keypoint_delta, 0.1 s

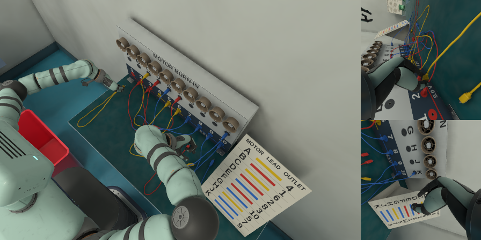R 63 772 258, 42 82 -39, 68 0 73, 12, tips 13 22 104, 13 57 105, 6 36 62. L -263 977 675, 38 82 43, -75 -1 66, 1, tips 13 -30 104, 14 -49 105, 6 -37 56. Base. Camera 1075, 3 89 45, 100 -4 0

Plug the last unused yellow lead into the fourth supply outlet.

R500500500497500496503500503t500500500i500501500m500500500 L525495463505500495498499501t503480492i503521490m500500498 B500500500
